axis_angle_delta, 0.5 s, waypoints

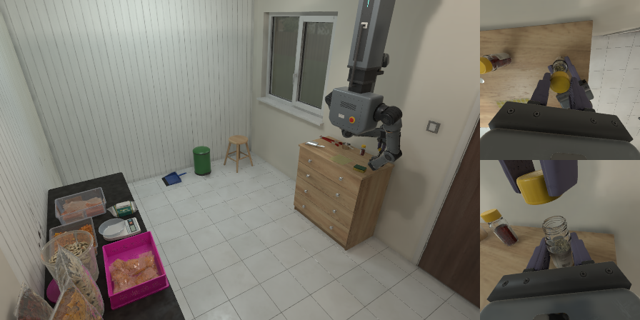R 530 42 911, 89 40 -22, 41 -91 0, 41. L 519 38 1011, 9 4 -100, -26 -96 -6, 38. Base. Camera -1706 -1241 2075, 45 76 -46, 86 -51 0

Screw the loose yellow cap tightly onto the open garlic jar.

right position: 0.0 0.1 0.0; gripper: 3.2
left position: 0.2 0.0 -0.1; rotation: 0.81 -0.59 -0.01 0.6; gripper: 2.8
base: 0.0 0.0 0.0
